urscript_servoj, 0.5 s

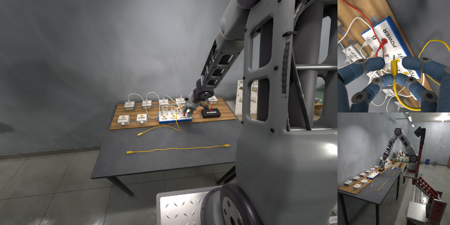R joints 4 32 125 -87 -9 -68, 761 6 177, 40 14 -91, -83 47 -30, 22, tips 18 -19 131, 18 19 130, -18 9 145, -18 -8 145. Torso joints 517. Base. Head -6 45. Camera 231 182 692, 71 -7 -70, -10 -100 0
servoj([0.0644, 0.5583, 2.1854, -1.5166, -0.1625, -1.1896])
rq_move(210)
set_thumb([0.018, -0.019, 0.131])
set_index([0.018, 0.019, 0.130])
set_middle([-0.018, 0.009, 0.145])
set_ring([-0.018, -0.008, 0.145])
set_torso([0.517])
set_base([0.000, 0.000, 0.0000])
set_head([-0.1000, 0.7801])

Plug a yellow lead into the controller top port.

servoj([0.0222, 0.7011, 2.0618, -1.4073, -0.4629, -1.0526])
set_index([0.018, 0.020, 0.131])
set_middle([-0.018, -0.009, 0.134])
set_ring([-0.018, 0.010, 0.134])
set_base([0.000, 0.000, 0.0002])
set_head([-0.1013, 0.7796])
